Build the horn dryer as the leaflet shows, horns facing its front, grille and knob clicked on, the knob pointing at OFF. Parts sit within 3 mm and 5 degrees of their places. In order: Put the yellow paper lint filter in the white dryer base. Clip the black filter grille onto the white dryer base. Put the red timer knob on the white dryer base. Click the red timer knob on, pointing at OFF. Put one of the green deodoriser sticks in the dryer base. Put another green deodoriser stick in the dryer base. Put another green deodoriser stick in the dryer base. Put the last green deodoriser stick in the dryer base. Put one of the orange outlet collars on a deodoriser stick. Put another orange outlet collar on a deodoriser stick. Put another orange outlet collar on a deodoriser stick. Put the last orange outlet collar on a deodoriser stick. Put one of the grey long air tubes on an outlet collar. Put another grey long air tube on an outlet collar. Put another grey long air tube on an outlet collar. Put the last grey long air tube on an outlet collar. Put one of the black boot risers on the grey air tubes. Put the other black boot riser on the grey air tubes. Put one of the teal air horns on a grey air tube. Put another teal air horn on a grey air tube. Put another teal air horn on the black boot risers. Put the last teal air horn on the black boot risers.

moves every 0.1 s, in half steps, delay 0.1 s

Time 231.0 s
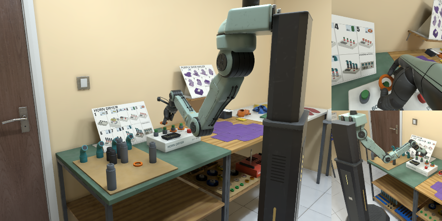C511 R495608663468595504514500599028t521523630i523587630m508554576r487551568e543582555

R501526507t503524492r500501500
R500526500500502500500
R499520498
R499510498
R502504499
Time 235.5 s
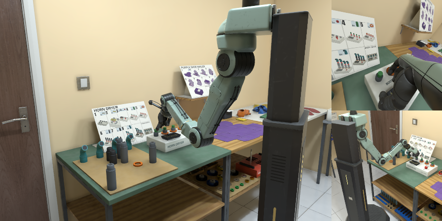C511 R484610635468594508529502596037t520517637i520594638m508552589r487549579e540594533

R460496402499510498500
R460496402500510500500
R458496401500510500500
R458494401499510498500
R458494401499510498500
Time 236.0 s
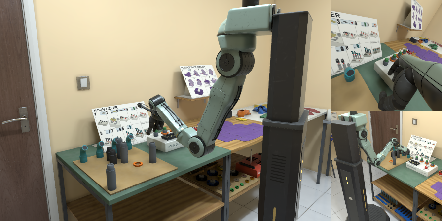C511 R475608610469594512538501593037t520517637i520594638m508552589r487549579e539597522

R458496401499510498500
R460496402499510498500
R461496404498510501500
R462508411498510501500
R468526424499510498500
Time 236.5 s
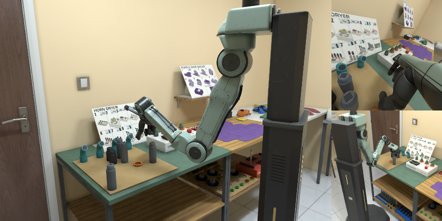C511 R463607581470594516548500588037t520517637i520594638m508552589r487549579e534599510

R477552446
R485574468
R494584484
R499582496
R500568500
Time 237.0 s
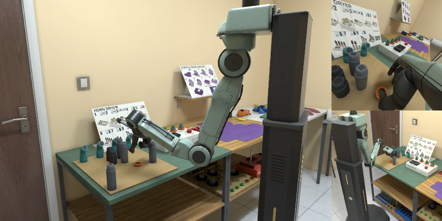C511 R458622570472595517551500586037t520517637i520594638m508552589r487549579e537600505

R500546500
R502530499
R502520499
R500510500
hold
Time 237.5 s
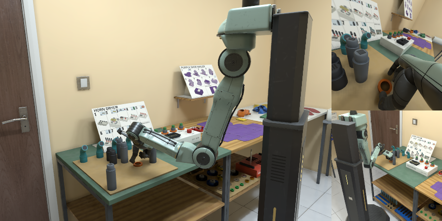C511 R458635570472595517551500586037t520517637i520594638m508552589r487549579e541601504

hold
R501504502
R501512502
R500520500
R502524499
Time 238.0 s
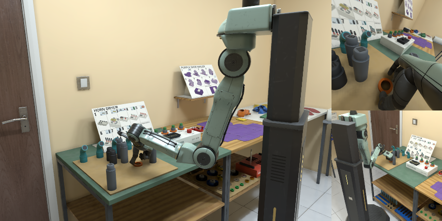C511 R458637570472595516551500586037t520517637i520594638m508552589r487549579e542601504

R502520499
R501514502t501502497i501498497
R501514502t502506492i502495492
R501518502t502509493i502492493
R500518500t501511495i502491496
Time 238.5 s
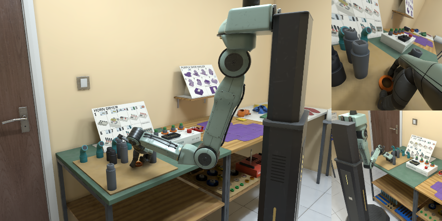C511 R459641570472595516551500586031t522521631i522590633m508552589r487549579e542602503

R500516500t499500502i500501501
Rt499506502i501493499m500500498r500500498
Rt500515499i502484496m500500496r500500496
Rt500522496i503478492
Rm500500496r500500496
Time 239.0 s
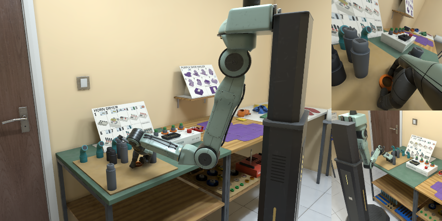C511 R458642570471594516551501586027t523524630i522588631m508552586r487549576e542602503

Rt501523491i504478490m500500496r500500497
Rm500500496r500500497
R503514500m500500496r500501497
R503504500i504479491m500500496r500501497
R503492500
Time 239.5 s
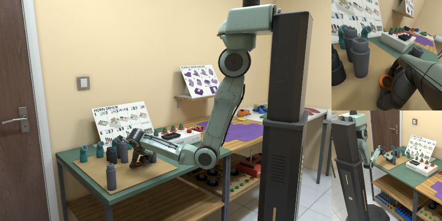C511 R458642570471594516551500586027t524523629i522587630m508553580r487549571e543602503

R501480502m500500497r500501497
R500470500
R500460500m500501498r500501498
R500448500r500502498
R498430501
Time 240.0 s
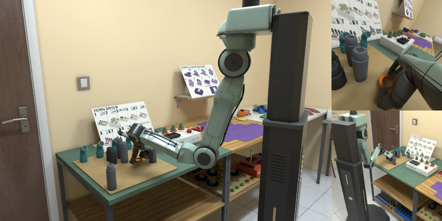C511 R459634570472594517551500586028t523524629i523587630m508553577r487551568e542602504

R498412501
R501402507
R506402519
R510422539500498500500
R516446561500496500500
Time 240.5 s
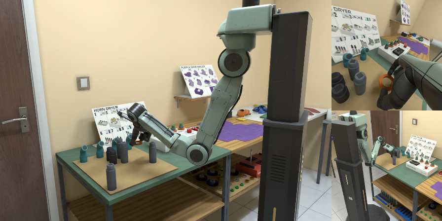C511 R460608575471594516550500586028t523524629i523587630m508554576r487552567e533598508

R522472582499494498500
R526490597500494500500
R529504602503494500500
R530510604503494500500
R529512602501494502500
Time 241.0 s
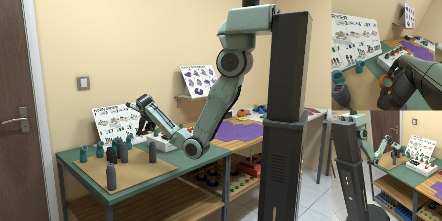C511 R466605598471595514546500589028t523524629i523587630m508554576r487552567e533596517

R529510602501494502500
R529510602502492499500
R529512602503492500500
R527512604501494502500
R529510602501496502500
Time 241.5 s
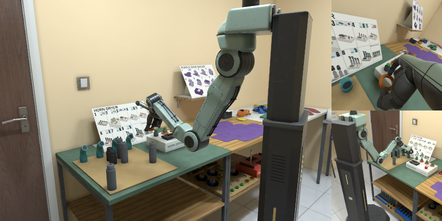C511 R474608627470595512539501592028t523524629i523587630m508554576r487552567e534593530

R528510598503494500500
R525510590503494500500
R519510571
R512512548503498500500
R507516523
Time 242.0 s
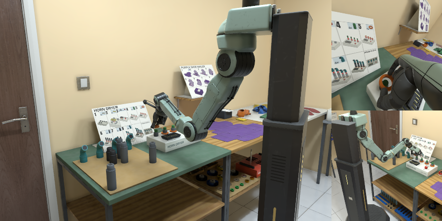C511 R481611652470595510534501594028t523524629i523587630m508554576r487552567e535585546

R502518506501500502500
R499512498
hold
hold
hold
R499506498498500501500
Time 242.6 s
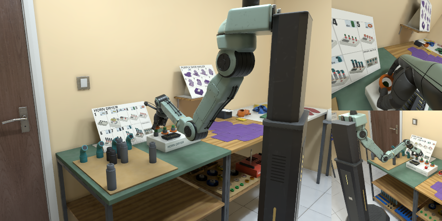C511 R481613652469595511534500594028t523524629i523587630m508554576r487552567e535586546

R497512497494500502500
R499516498
R500518500498500501500
R500520500
R500520500
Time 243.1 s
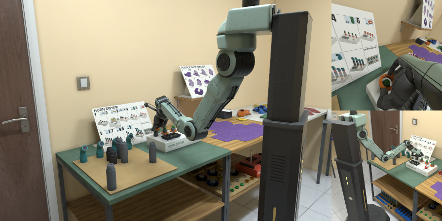C511 R481618652468594508534504594028t523524629i523587630m508554576r487552567e536586546

R500524500
R500528500
R500528500
R500526500
R500520500
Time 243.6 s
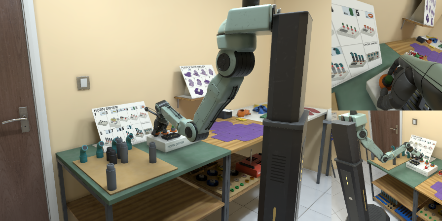C511 R481625652468594508534504594028t523524629i523587630m508554576r487552567e536587545

R500514500
R500508500
hold
hold
R499502498t500512497i501489497
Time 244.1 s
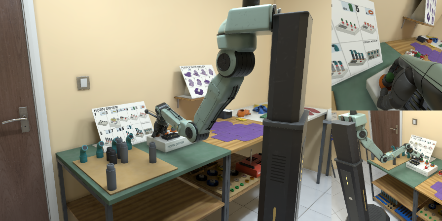C511 R481627652468594509534503594028t523524629i523587630m508554576r487552567e537587544

R499496498t500501500i500499500
R500492500t500499500i500501500
R500490500
Rt500498500i500501500
Rt500498501
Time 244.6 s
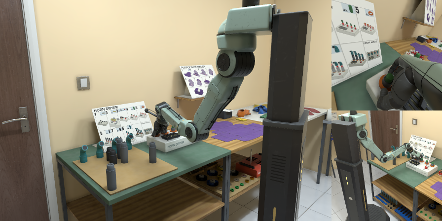C511 R481625652468594508534503594029t523523630i523589631m508554576r487552567e536587545

Rt499495506i499505506m500500501r500500501
Rt497497505i498505507m500499506r500498505
Ri498503505m500498509r500496508
R500498500m500499509r500497508
R500494500i499502501m500500507r500499507
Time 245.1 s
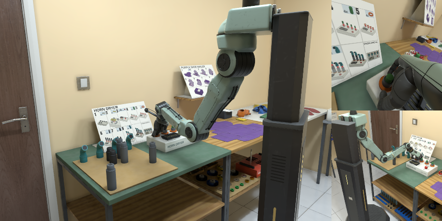C511 R480625652468594508534503594034t520519635i521593637m508552585r487549574e536587545

R500484500t499500501r500500505
R500466500t500500501
R500450500i500500499m500500501
R500444500t501500500m500500501r500500501
R500446500
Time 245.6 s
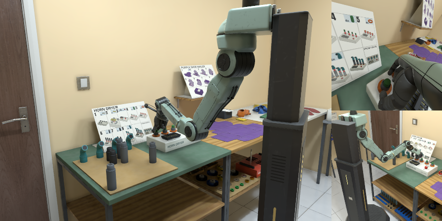C511 R481616652468594509534503594035t520519636i521594637m508552589r487549579e536586546

R500462500
R500476500
R500488500
hold
hold
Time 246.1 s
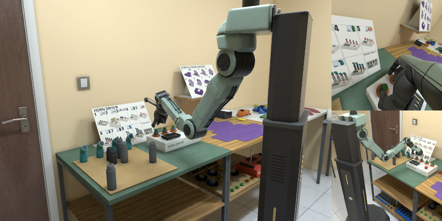C511 R481608652468594508534503594035t521519636i521594637m508552589r487549580e534584548

hold
Rt500497503i500504505m500500505
Rt501489510i502514512m499506526
Rt500479512i503524512m498532550
Rt498474508i506524506m498561552
Rt499482503i507512502m498560533
Rt501489500i507504501m503541510
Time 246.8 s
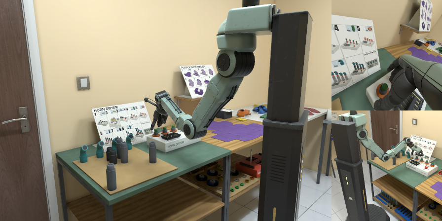C511 R481608652468594508534503594104t520491648i526623649m505605649r487549580e534584548

Rt500496499i505503500m503520500
hold
Rt499500500m501505500
R500498500t500503501i500498500m500497500
R499490498t500507501i500494501m500492500
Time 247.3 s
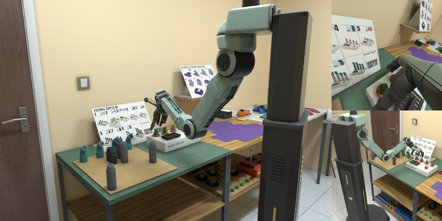C511 R481608652468594508534503594115t520488648i531625649m508625650r487549580e534584548

R495482494t500509501i500491501m500489500
R481482482500496497500t500510500i500490500m500489500
R468486467499494493500t500510500i500490500m500489500
R452492452499492490500t500511500i500490500m500489500
R439496436498488489500t500511500i500490500m500489500
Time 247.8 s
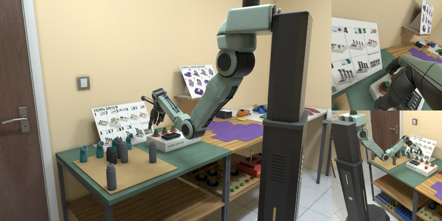C511 R476605647471595507531502595089t520502649i531611650m508609650r487549580e532584547

R434498430498486486500t500511500i500489500m500489500
R431498427499486487500t500511500i500489500m500489500
R430496426498488489500t500510500i500489500m500489500
R431498427497488487500t500510500i500489500m500495500
R430498429498486486500t500508500i500495500m500495500
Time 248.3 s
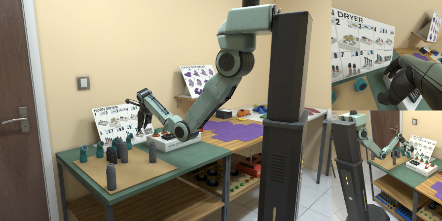C511 R457604626482598503520500598055t520518649i531594650m508592650r487549580e523584539

R430498429499486487500t500502500i500496500m500497500
R431496427498486489500t500502500
R431496427497488487500t500505499i500495499m500498499r500500499
R435498432498488489500t499500500i500499500m500499500r500499500
R442498440499488490500t499500500r500499500
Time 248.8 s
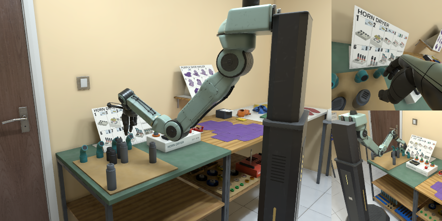C511 R437603604495600501506500600042t520526648i531586650m508587649r487548579e509579531

R458504455499492493500t500499500m500500501r500500501
R472506471499494496500
R487512485
R496516495499500498500
hold
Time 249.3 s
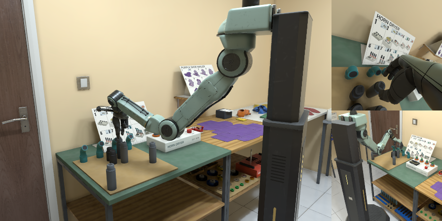C511 R430605597500600500501500600043t519525648i531587650m508588650r487548580e505577528

R500502500
hold
hold
R501506502
R500516500
R500526500
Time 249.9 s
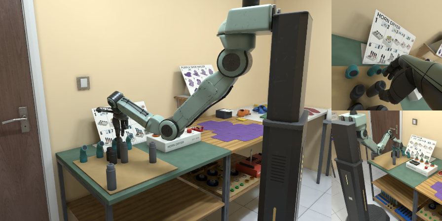C511 R430607597500600500502500600043t519525648i531587650m508588650r487548580e505578528

R502530499t500501501i500497500m500498500
R502526499t500505501i500494500m500494500
R500518500t500508500i500491500m500491500
R500510500t500511500i500490500m500490500
Rt500511500i500494500
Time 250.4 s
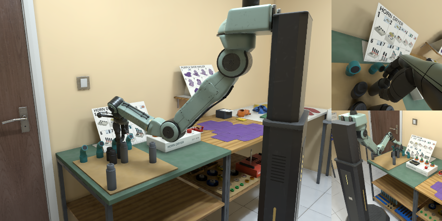C511 R430614597500600500502500600031t520530649i531580650m508580650r487548580e507579527

Rt500499500m500499500
R502502499500498500500t501511497i499494498m500494497r500500498
R500502500t502523492i498488496m499488494r500500496
Rt503533488i498484494m499484493
R500498500r500500496
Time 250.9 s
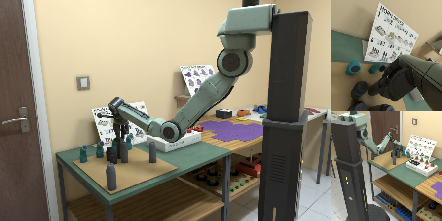C511 R430614597500600500501500600026t519533649i531577650m508579650r487548578e507580527

R500490500i497483495m500482493r500500497
R500480500r500500497
R500466500m499481492r500500497
R500454500
R500432500t505529490i497482494r500501497
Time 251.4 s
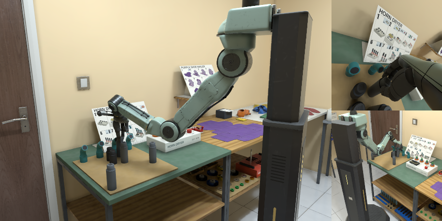C511 R430608597500600500501500600024t519535648i531577651m508580651r487548573e506578528

R503414503
R512410511m500481491r500501497
R524420524
R543444542r500501498
R559466558
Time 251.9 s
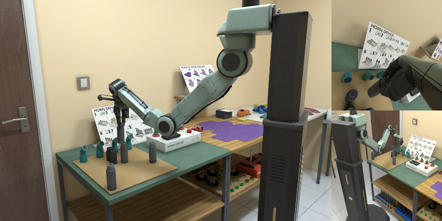C511 R433588599500600500501500600024t519535648i531577651m507579651r487550569e502573531

R572486567
R577496573502500499500r500501499
R577498573
R577498573502500499500
R577498573
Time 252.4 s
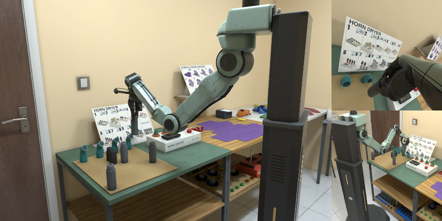C511 R455583620500600501501499600024t519535648i531577651m508579651r487551567e513575543

R579498575502500499500
R577498573
R577498573504500499500
R577498573
R577498573
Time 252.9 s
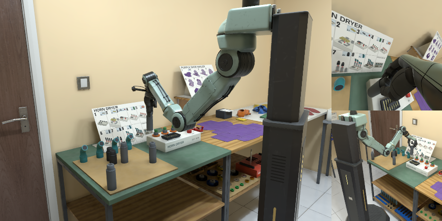C511 R474583639501600502500498600024t519535648i531577651m508579651r487551567e522575552

R579498572
R577496573502500499500
R577496573
R577498573
R577498573504500499500
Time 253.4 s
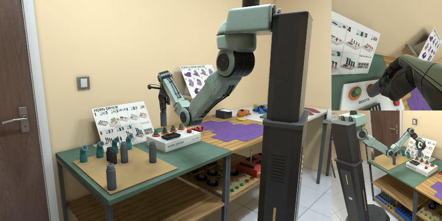C511 R498583662502600502500498600024t519535648i531577651m508579651r487551567e534570565

R579498572
R575496570
R567498564
R552500547
R536504532504500499500
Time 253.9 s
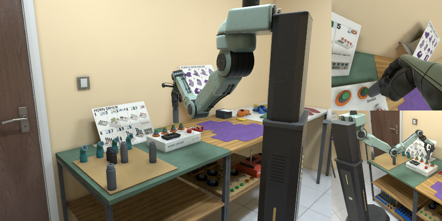C511 R519583681503600503500497600024t519535648i531577651m508579651r487551567e544562575

R517512517
R504516505
Rt503529490m500480490
hold
hold
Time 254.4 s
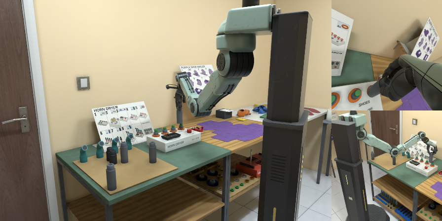C511 R522585684503600505500495600024t519535648i531577650m508579651r487551567e545563575

hold
R502502506
R508504512501500502500
R513506518
R516508521503500503500
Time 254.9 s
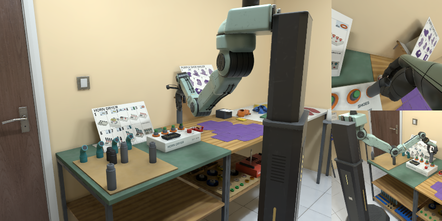C511 R523586686503600505500495600024t519535648i531577650m508579651r487551567e546562576

R513510518
R506514510
R501518504
R500524500
R500528497
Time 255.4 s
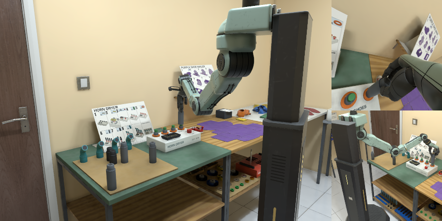C511 R525590689501600506500494600024t519535648i531577650m508579651r487551567e548562576

R502528499
R500524500
R499518498
R499510498
hold
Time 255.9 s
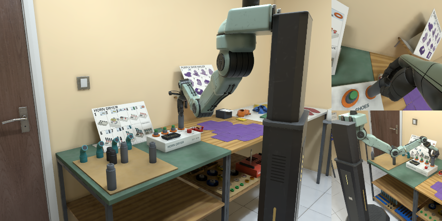C511 R525596689502600506500494600024t519535648i531577650m508579651r487551567e548564575

hold
Rt502515496i499491497m499489495
R500502500t500499500i500499500m500499500
R500500500i500501500m500501500
hold
R500500500t501500500i499501500m500502500
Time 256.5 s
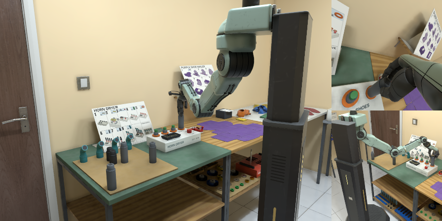C511 R525596689501600506500494600028t519533648i532579651m508580651r487551567e548564575

Rt500499500i499501500m500502500
Rt500495500i500505500m500505500r500500501
Rt500491500i500509499m500506499r500498506
Rt501492500i500507499
Rt501497500i500503499m500502499r500499506
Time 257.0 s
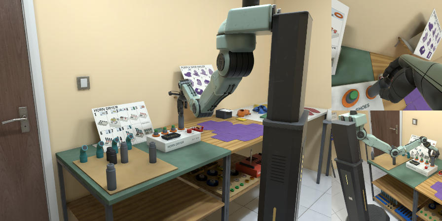C511 R525596689501600506500494600040t519526649i531586650m508586651r487550571e548564575

R500496500r500499507
R500488500t500502500i500499500
R499476498t500499500i500501500m500501500r500499504
R495462494t500499500
R488454484r500500501
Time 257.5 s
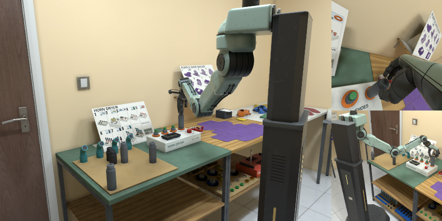C511 R525591689501600506500494600043t520525648i531587650m508587650r487548579e548563575

R475468469498498501500
R461490452497496500500
R446504436497494500500
R440510425497492500500
R436514421497492500500
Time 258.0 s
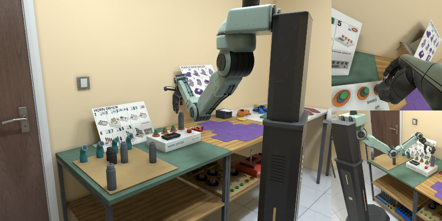C511 R513588674501600506495494600044t519524648i531588650m508588650r487548580e543570568

R434514419497492500500
R434514419497492500500
R436514421497494500500
R436514421497494500500
R433512421497492500500
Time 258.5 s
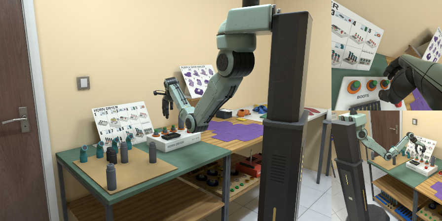C511 R496592652500600505489495599044t519524648i531588650m508588650r487548580e537581554

R434514419497492500500
R434514419497492500500
R434514419497492500500
R436512421497492500500
R436512421497492500500
